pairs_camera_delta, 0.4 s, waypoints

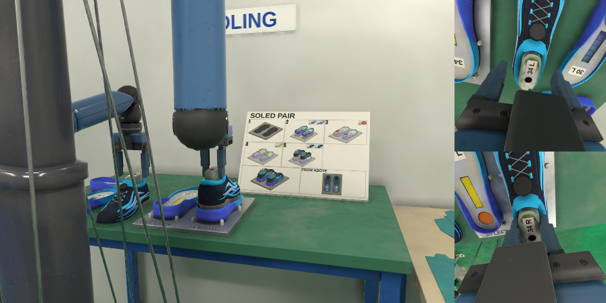R -36 54 1008, 2 99 17, 96 3 -29, 32. L -287 64 1160, 2 99 16, -97 -2 23, 75. Base. Camera 1205, -2 -99 -17

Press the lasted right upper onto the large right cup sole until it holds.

R: position x=+0 y=+20 z=+3 rotation rx=+0.3 ry=+0.1 rz=-0.1 grip=-12 | L: position x=+0 y=+15 z=+2 rotation rx=+0.1 ry=+0.0 rz=-0.1 grip=-19 | base forward=+0 left=+0 turn_left=+0.0
